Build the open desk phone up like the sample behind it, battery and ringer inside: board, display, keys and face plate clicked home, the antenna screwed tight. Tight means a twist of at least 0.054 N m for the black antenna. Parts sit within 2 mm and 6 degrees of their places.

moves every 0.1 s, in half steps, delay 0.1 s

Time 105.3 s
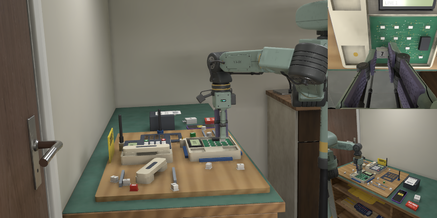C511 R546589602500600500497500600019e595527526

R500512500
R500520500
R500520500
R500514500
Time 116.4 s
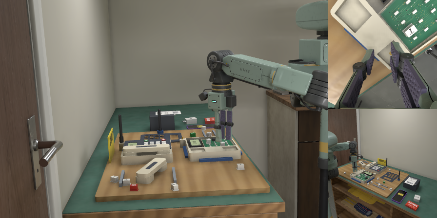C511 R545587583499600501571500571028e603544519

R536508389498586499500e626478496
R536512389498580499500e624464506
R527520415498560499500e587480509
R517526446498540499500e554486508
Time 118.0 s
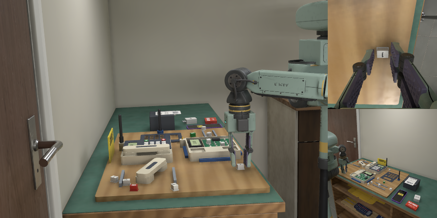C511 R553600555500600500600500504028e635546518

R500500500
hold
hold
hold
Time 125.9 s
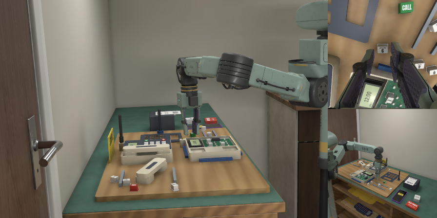C511 R521595641500600500594500533028e551531556

R500524500
R500512500
R500504500
R500502500502500501487
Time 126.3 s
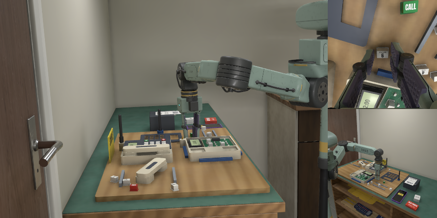C511 R521600642500600500594500533028e550534556

hold
R500500500500500500500
hold
hold
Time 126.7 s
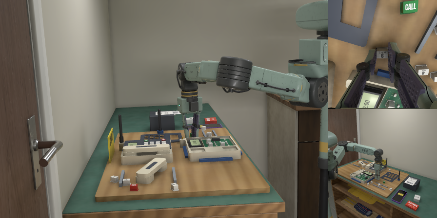C511 R521600642500600500594500533020e550534556

hold
R500500500500500500493
R500500500500500500504
hold
hold
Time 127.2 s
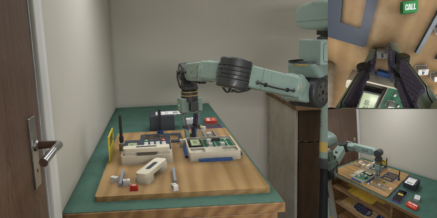C511 R521600642500600500594500533019e550534556

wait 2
R500492500
R501480498500502500500
R505462494500506500500
R511448487500516500500
R523450476500546500500
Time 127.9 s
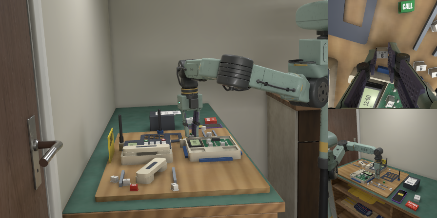C511 R522594641500600500595500530019e552531555

R535464464500576500500
R540482459500590500500
R541492457498594499500
R538500458498594499500
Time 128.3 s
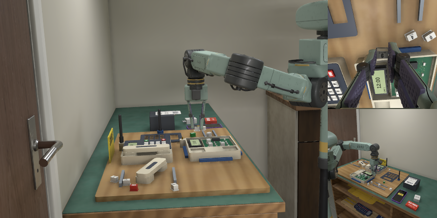C511 R529587633499600501597501475019e558535546

R537502460498592499500
R537500460498592499500e529532463
R541500457498594499500e541512462
R541502456499592497500e545510462
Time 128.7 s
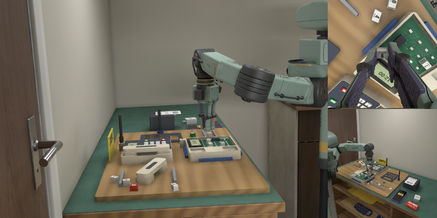C511 R536587625499600500566501425019e562540540

R541504457499586497500e552498461
R534510465500566500500e546500469
R526514473500542500500e533512478
R514510485498520499500e515512487
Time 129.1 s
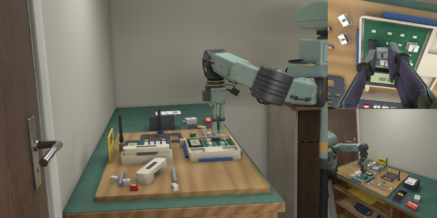C511 R544588617500600500512500401019e573541532

hold
hold
R499500502500500500500
R499502502
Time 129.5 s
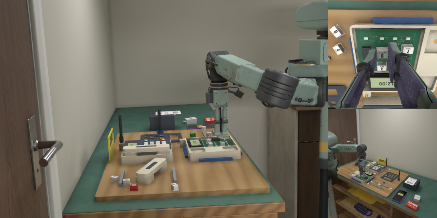C511 R546589615500600500503500400019e575542530

R500510500
R500518500
R500520500
R500516500
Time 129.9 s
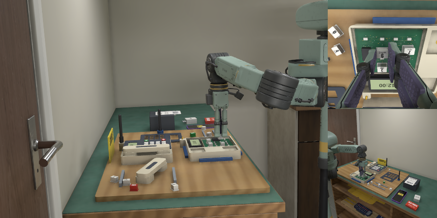C511 R546592615500600500503500400019e574544530

R500510500
R500508500
hold
hold
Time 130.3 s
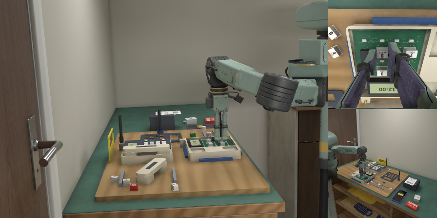C511 R546594615500600500503500400019e574545530

hold
R500502500
R500506500
R500508500
R500510500
hold
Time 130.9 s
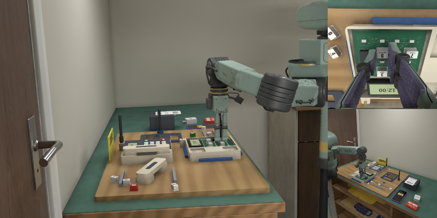C511 R546595615500600500503500400019e574545530

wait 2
R500504500
R500500500501500498510
R500500500501500498505
hold
